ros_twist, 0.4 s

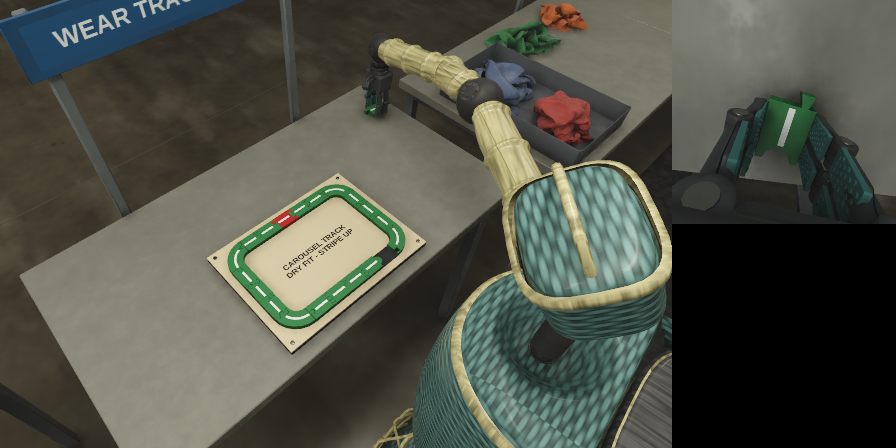R 909 -721 28, -1 0 -100, 97 -25 -1, 43. Base. Camera 83 425 1090, 42 -47 -78, -75 -67 0

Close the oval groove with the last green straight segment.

twist: {linear: {x: -0.042, y: 0.050, z: 0.090}, angular: {x: -0.02, y: -0.02, z: -0.51}}
gripper: {position: 0.034}
cmd_vel: {linear: {x: 0.000, y: 0.000}, angular: {z: 0.000}}
